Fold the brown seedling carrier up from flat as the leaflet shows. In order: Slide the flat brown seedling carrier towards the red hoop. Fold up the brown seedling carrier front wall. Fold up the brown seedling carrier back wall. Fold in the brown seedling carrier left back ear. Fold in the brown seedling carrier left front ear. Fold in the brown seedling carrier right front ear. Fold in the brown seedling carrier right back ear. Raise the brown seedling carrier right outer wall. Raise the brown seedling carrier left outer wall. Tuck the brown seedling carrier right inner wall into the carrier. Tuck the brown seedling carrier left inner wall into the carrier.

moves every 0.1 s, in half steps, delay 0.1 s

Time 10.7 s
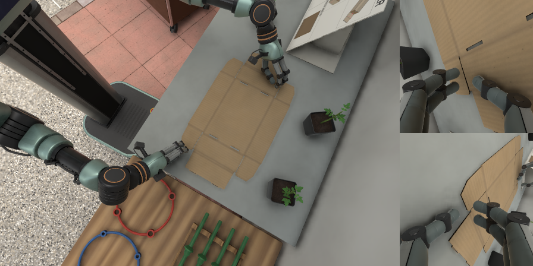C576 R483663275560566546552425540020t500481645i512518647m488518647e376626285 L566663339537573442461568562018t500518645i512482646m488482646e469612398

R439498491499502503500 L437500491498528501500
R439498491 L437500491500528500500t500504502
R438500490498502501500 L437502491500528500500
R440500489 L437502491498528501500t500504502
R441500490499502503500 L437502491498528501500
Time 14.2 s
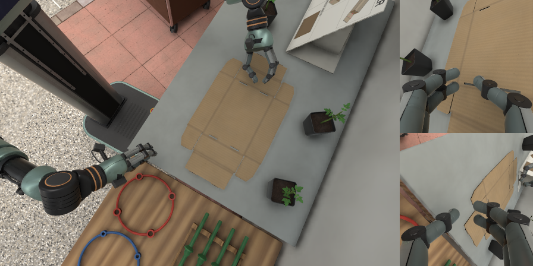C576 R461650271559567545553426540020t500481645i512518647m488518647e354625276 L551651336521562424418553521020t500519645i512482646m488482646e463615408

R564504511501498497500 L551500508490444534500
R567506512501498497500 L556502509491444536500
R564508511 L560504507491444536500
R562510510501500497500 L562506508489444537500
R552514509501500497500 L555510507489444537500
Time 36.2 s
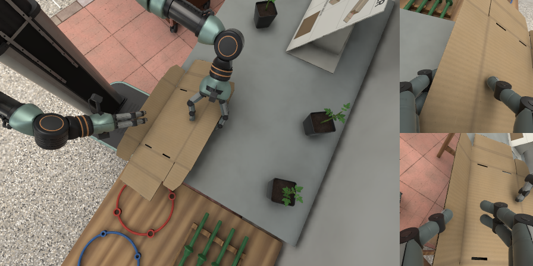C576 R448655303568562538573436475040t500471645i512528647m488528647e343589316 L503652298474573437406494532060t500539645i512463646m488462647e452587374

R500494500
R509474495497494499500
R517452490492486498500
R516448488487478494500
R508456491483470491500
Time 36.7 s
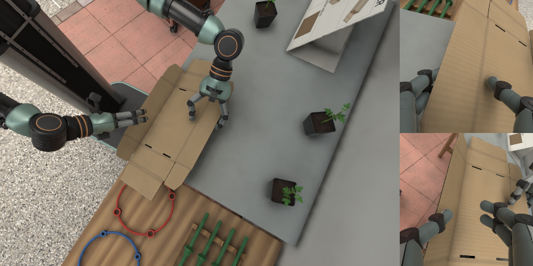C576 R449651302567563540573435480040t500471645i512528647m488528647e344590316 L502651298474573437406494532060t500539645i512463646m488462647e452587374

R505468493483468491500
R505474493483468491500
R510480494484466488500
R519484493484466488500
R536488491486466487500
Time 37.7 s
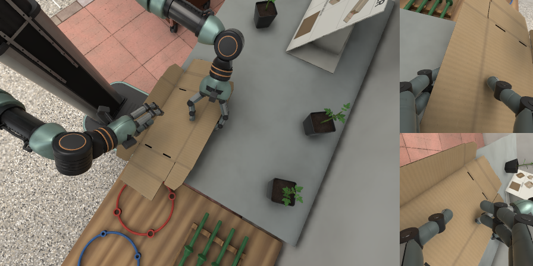C576 R466641297552564557551423539040t500471645i512528647m488528647e363596302 L503651298474573437405494532060t500539645i512463646m488462647e452587374

R550546490494478490500
R542546492494480490500
R527540491
R515530494 L497496502
R504524495 L495500503
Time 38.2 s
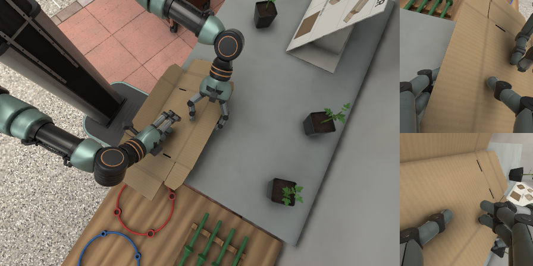C576 R477652295548562562539422549039t500472645i512528647m488528647e379595293 L503652298474574437405494532061t500539645i512462646m488462647e451587374

R503522498t500497501 L495506503
R505528497 L496520500i500502500
R507532496t500492502 L497530499i500503500
R505536497t500490503 L497540499i500505500m500503500
R502536499t500487503 L496544500i500506500
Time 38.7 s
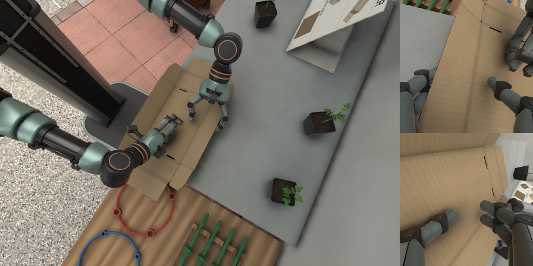C576 R478658294548563562539422549033t500478643i512528647m488528647e382595291 L503656298474574437405494532064t500539645i512458646m488459647e453586374

R500526500t500486504 L490526503i500507500m500504500
R498516501t500485503 L487500505i500508500m500504500
Rt500484504 L481484507m500504500
Rt500482504 L476482510i500508500
Rt500481504 L473478513
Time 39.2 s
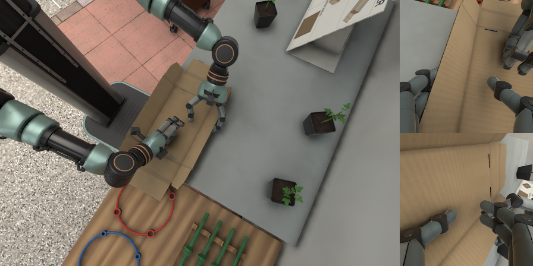C576 R479662294548563561539422549034t500478644i512528647m488528647e384594290 L501660300474574437405494532062t500539645i512459647m488461647e453586374

Rt500480503 L470476515i500509499
Rt500479503 L468476516
Rt500477503 L466478517i500509499m500503499
Rt500476503 L464484518i500509499
Rt500476503 L463494519m500506499
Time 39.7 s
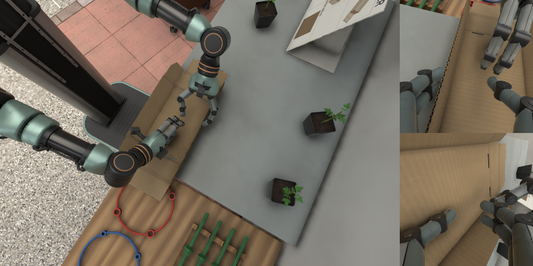C576 R479661294548562562539422549035t500476644i512528647m488528647e384594290 L494655303475574437405495532062t500539645i512463647m488459647e443591378

Rt500475503 L467500519i500506499
Rt500474503 L471504517m500509499
Rt500474502 L476506514i500502499m500510499
Rt500473502 L481508511i500499500m500511499
Rt500473502 L486508508i500495501m500512499
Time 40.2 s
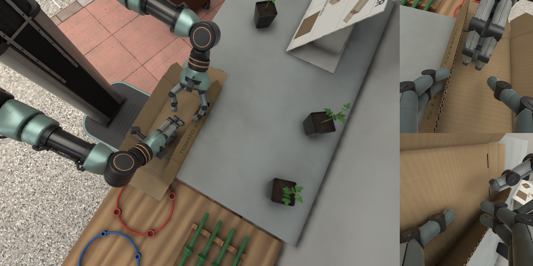C576 R479661294548562562539422549037t500474645i512528647m488528647e384594290 L487655307475573437405495532060t500539645i512468646m488457647e435594382

Rt500473502 L490508506i500494501m500513499
Rt500473502 Lm500514498
hold
Rt500473502 Lm500514498
hold
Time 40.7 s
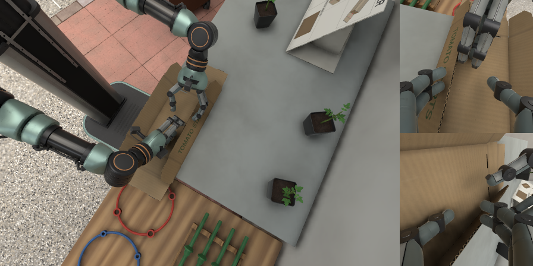C576 R479661294548562562539422549037t500474644i512528647m488528647e384594290 L486656308475573437405495532061t500539645i512463647m488460646e434594383

L496502500t500496500i500504500m500506500
R495514499t500472502 L508496493t500490500i500505500m500501500
R495512499 L523490484i500505500m500500501
L537492476t500495500i500505500
R494512497 L542502473t500497500i500505500
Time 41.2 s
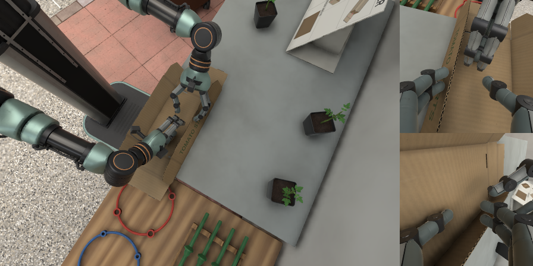C576 R479660295548562561539422549039t500472645i512528647m488528647e384594290 L489654306475573437405495532051t500531645i512467647m488460647e436593381

L541514474t500497500i500502500m500504500
Rt500475501 L539514480t500488497i500508498m500510498
L550482494t500480493i500515496m500517497
Rt500476501 L564444507499504494500t500477491i500519495m500519496
R494514497498498501500 L563438509494520478500t500508502i500498501m500504501
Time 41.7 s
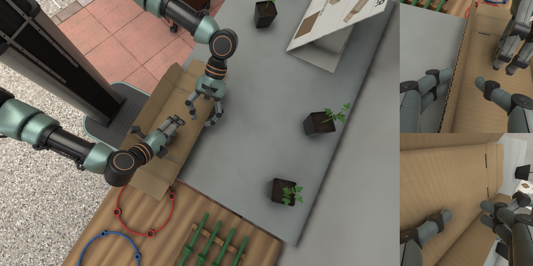C576 R479660295548562562539422549040t500471645i512528647m488528647e384594290 L501653302474573437406495532026t500517642i512477645m488471645e449589376

L551458508490538462500
Rt500477502 L540474505486546452500
Rt500478502 L536478502487548450500t500508502
L533480502487548450500
Rt500479502 L531480501487548450500
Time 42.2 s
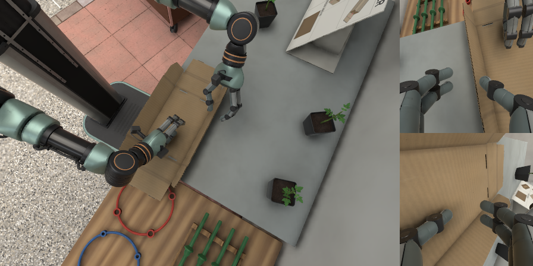C576 R479660295548562562538422549040t500471645i512528647m488528647e384594290 L513644304479576438427530561039t500528645i512472646m488473646e456586377

R493514495 L527484503487548450500
L526488506487548450500
Rt500480502 L527490510487548450500
L524492514485548451500
Rt500480502 L522496522486548452500
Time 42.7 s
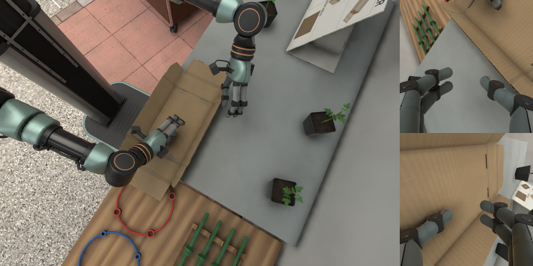C576 R479660295548562562538422549040t500471645i512528647m488528647e384594290 L521641305487576436478560577039t500529645i512472646m488472647e459585378

L524504533488542456500
Rt500481502 L530526552493526472500
L534546566
L526538549499502498500
L511514519
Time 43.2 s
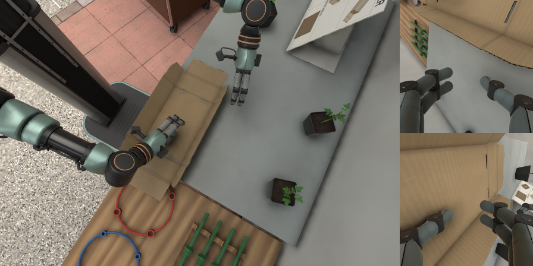C576 R479660295548562562538422549039t500472645i512528647m488528647e384594290 L528647318489574434512567573039t500529645i512472646m488472647e463584385

Rt500481503
hold
Rt500482503
Rt500481502
L499500498
Rt500481502
L500500496
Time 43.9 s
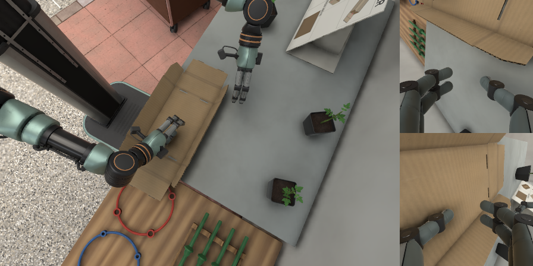C576 R479661294548562562538422549038t500473645i512528647m488528647e384594290 L529647318489574434512567573039t500529645i512472646m488472647e464583386

hold
hold
hold
L491530521500494500500
L481554539500492500500
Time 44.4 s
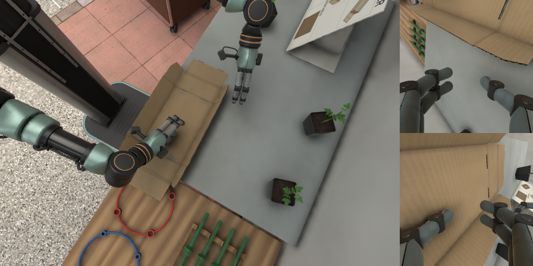C576 R479661294548562562538422549038t500473645i512528647m488528647e384594290 L529647318490574434512567573039t500529645i512472646m488472647e464583386

L454544545501504502500
L434508529500520500500
L417494520502528499500
Rt500481501 L411492510500530500500
L415494489500524500500
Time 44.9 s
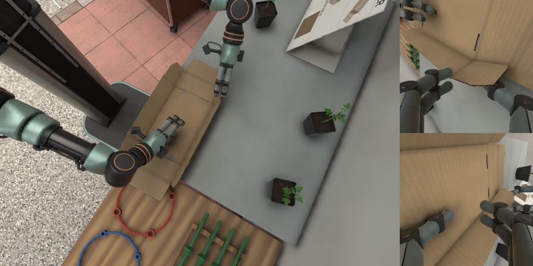C576 R479661294548563562538422549038t500473645i512528647m488528647e384594290 L516654326484575435519567572039t500529645i512472646m488472647e455589393

L419500468500520500500
L437500444
L462498427501502502500
L487500422501492502500
L504508428500488500500
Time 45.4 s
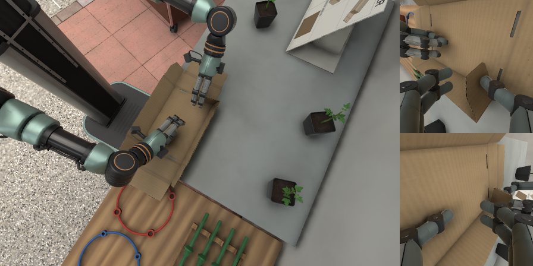C576 R479661295548562562538422549039t500472644i512528647m488528647e385594290 L499654317476575438528566569040t500529645i512472646m488472647e444593388

L513512446500488500500t500500501
Rt500481503 L516512463500488500500
L512508477
L506504494
L490490531499508498500
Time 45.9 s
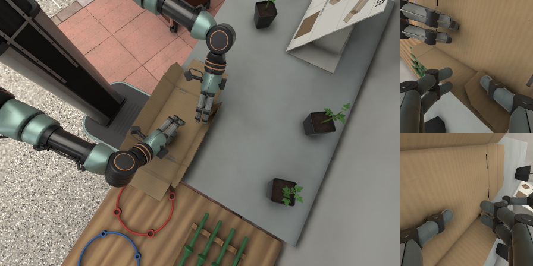C576 R479661295548562562538422549039t500472644i512528647m488528647e384594290 L502656305481575436521566572041t500530646i512472646m488472647e446590379

L479478568499516498500t500499499
L496470593500516500500
L519470596500510500500
L514478603501514502500
R494512497 L489488608499520503500
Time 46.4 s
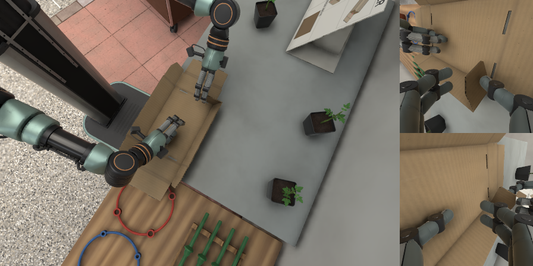C576 R479661295548562562538422549039t500472645i512528647m488528647e385594290 L502651321476575438528566569039t500529645i512472646m488472647e445593391

L471500609498516501500
L461510604500508500500
L447516600
L435516591
L415516573
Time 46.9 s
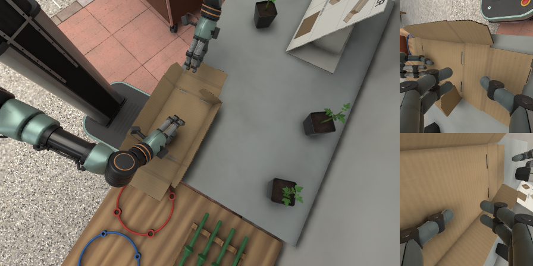C576 R479661295548562562538422549039t500472645i512528647m488528647e384594290 L493652350470575441535566566039t500529645i512472646m488472647e441592414

L404518549
L404518510
Rt500482503 L426512469
Rt500482502 L482500437
L536490423
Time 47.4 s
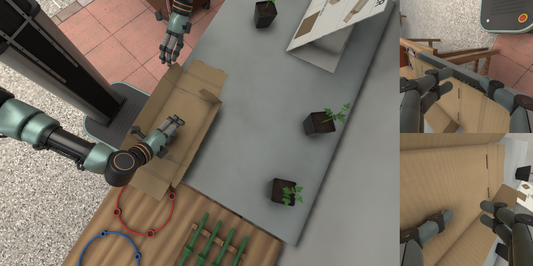C576 R479660295548562562538422550039t500472645i512528647m488528647e385594289 L472656355470575441534567566039t500529645i512472646m488472647e423591426

L567486424
L562490432t500501500
Rt500482502 L541494428
L517498418
L487498417
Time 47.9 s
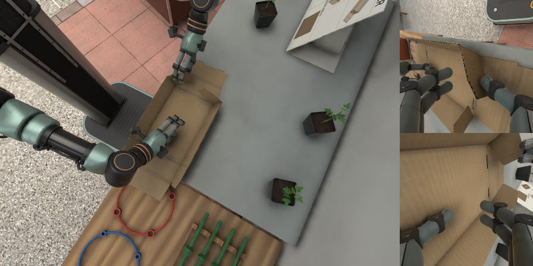C576 R479661295548563562538422550038t500473645i512528647m488528647e384594290 L484654336469574441534567566040t500530645i512472646m488472647e432595407

L464498426
L447502445t500499500
L442508464
L447512480
L457512490t500498500
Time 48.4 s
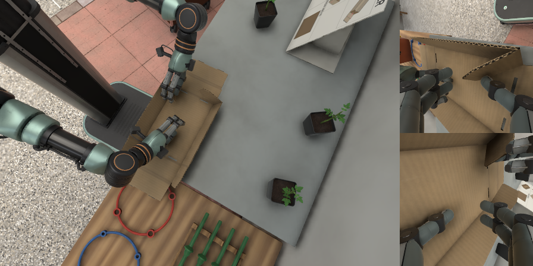C576 R479661294548562562538422549038t500473645i512528647m488528647e384594290 L474655322470575441534566566041t500530645i512472646m488472647e425596393

L475510496
L491504501
L531490510
L567478524
L575470549t500501500
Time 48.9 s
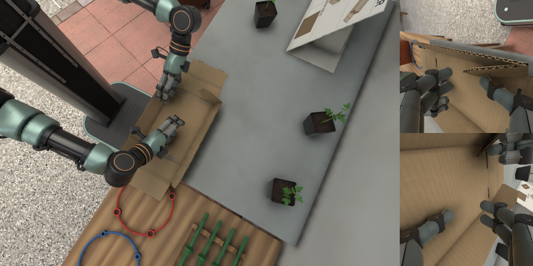C576 R479661294548562562538422549038t500473645i512528647m488528647e385594290 L474655322470575441535567566039t500528645i512472646m488472647e421596393

L557472571
L532480555
Rt500481502
hold
hold
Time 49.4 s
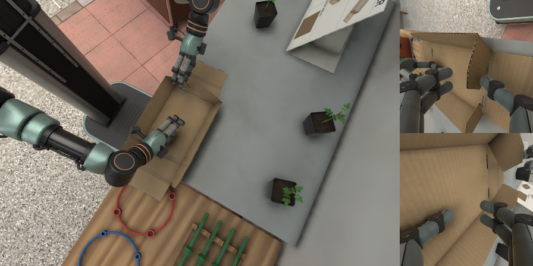C576 R479661295548563562538422550039t500473645i512528647m488528647e384594289 L484650333470575441534567566040t500529645i512472646m488472647e432596403

hold
hold
hold
R495512499498498501500 L509470495
R496510500500494500500 L516440488
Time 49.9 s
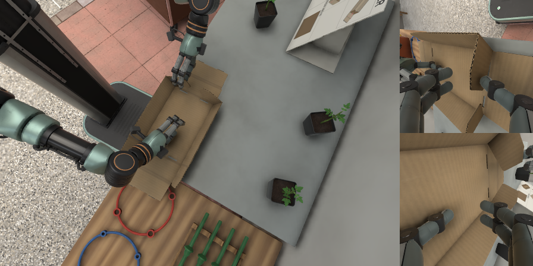C576 R479661295548562562538422549038t500473645i512528647m488528647e384594290 L484650333469575441534567566040t500529645i512472646m488472647e432596403

R497508502500492500500 L521434481498498501500
R497504502500492500500 L519450473497496502500
R497478502 L510470450493494504500
R493448500499498503500 L498486429489492504500
R485428497497496502500t500489501 L486500427489490504500
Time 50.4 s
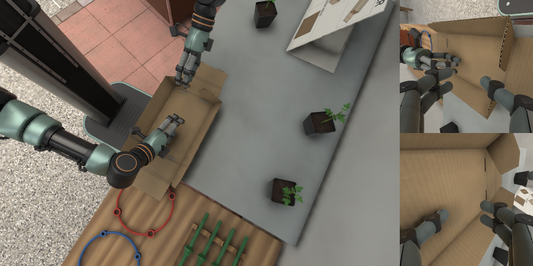C576 R479658295544563564536422552050t500461647i512528647m488528647e386594289 L489638324470572437531569565040t500529645i512472646m488472647e435595399

R474422494493492504500t500507500 L479510440490490503500
R446426490490488506500t500514499 L476530451494492501500
R421436483488486507500t500514499 L480550458494494501500
R401452477486486508500t500509499 L484564465497494502500
R393466472487486510500 L486572469497494502500
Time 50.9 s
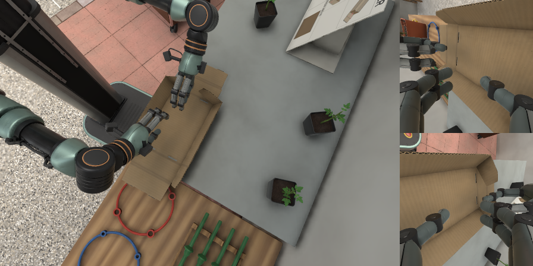C576 R466640292536570561535429561043t500468646i512528647m488528647e377596293 L484645310473566430524575562040t500529645i512472646m488472647e431595389

R392488473 L491562480497494499500
R393504474 L492552491497494499500
R398516476500498500500 L497540499
R409522474 L499534503
R431540473 L502526503500500500500
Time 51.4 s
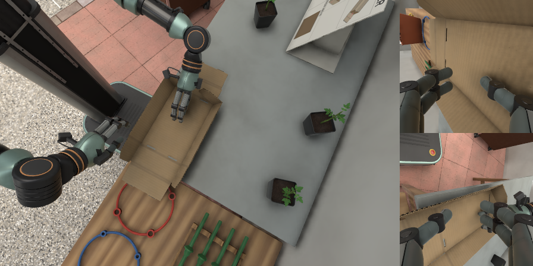C576 R440639285530574560534433566041t500470646i512528647m488528647e353595285 L483659306475565428521576561040t500529645i512472646m488472647e432595385

R453552474 L500520504
R475540485 L499514503
Lt500507502
R500502500 Lt500510503
Lt500512503
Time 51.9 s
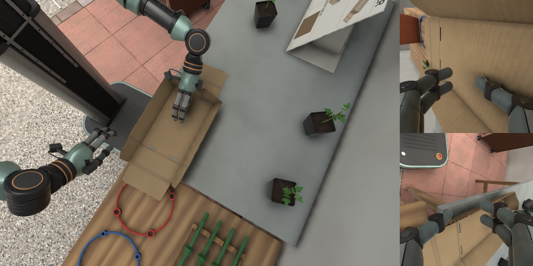C576 R431647280530574560533433566041t500470646i512528647m488528647e343592279 L483662307475565428521576561032t500521643i512472646m488472647e434595385

R500504500 Lt500514504
R502528496 Lt500515504
R511550491 Lt500517504
R540536481 Lt500517504
R571508475 Lt500518503
R586488478 Lt500519503
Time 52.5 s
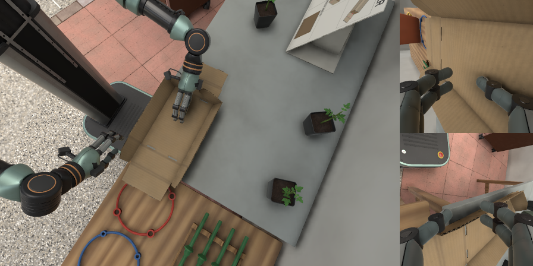C576 R434655279530574560533433566041t500470646i512528647m488528647e349593279 L483662307475565428522576561034t500523644i512472646m488472647e434595385

R587490486 Lt500520503
R584494509 Lt500521503
R577498534 Lt500522503
R561498557 Lt500522503
R538498570t500501499 Lt500523503
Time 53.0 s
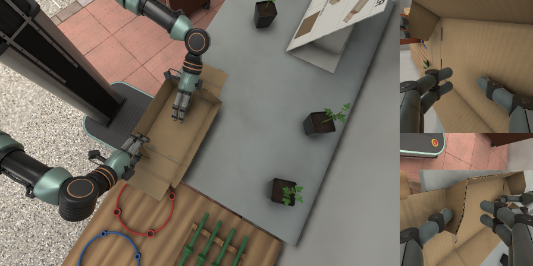C576 R455653278530574560533433566041t500470646i512528647m488528647e370596281 L483661306475565428522576561036t500525644i512472646m488472647e434595385

R514502575 Lt500524503
R496506569 Lt500525503
R486512552 Lt500525503
R484512537t500501500 Lt500526502
R489510520t500501500
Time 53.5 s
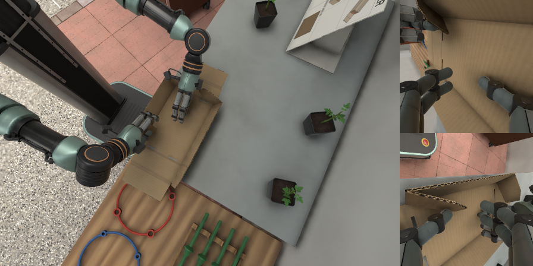C576 R459654295530574560533433566040t500471645i512528647m488528647e372596296 L483661306475565428521576561037t500526645i512472646m488472647e433595385

R494504506
R511492468 Lt500525502
R521480432
R506470406t500500501
R480472403t500499501
